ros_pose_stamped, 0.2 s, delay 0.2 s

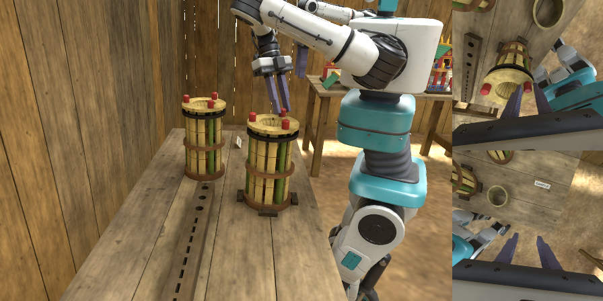R 373 -312 348, 0 0 -100, 51 -86 0, 50. L 310 77 305, -39 22 -89, -49 -87 0, 31. Base. Camera -1 1044 608, 43 -81 -41, -88 -47 2
right_pose: {position: {x: 0.3728, y: -0.3124, z: 0.3483}, orientation: {x: 0.965, y: 0.262, z: 0.001, w: 0.002}}
right_gripper: {position: 0.0499}
left_pose: {position: {x: 0.3100, y: 0.0774, z: 0.3052}, orientation: {x: -0.941, y: 0.248, z: 0.222, w: 0.060}}
left_gripper: {position: 0.0308}
base: {forward: 0.0000, left: 0.0000, turn_left: 0.000}

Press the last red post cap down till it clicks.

right_pose: {position: {x: 0.3725, y: -0.3123, z: 0.3485}, orientation: {x: 0.965, y: 0.262, z: 0.002, w: 0.002}}
left_pose: {position: {x: 0.3086, y: 0.0777, z: 0.3164}, orientation: {x: -0.961, y: 0.254, z: 0.107, w: 0.027}}
base: {forward: 0.0000, left: 0.0001, turn_left: 0.000}
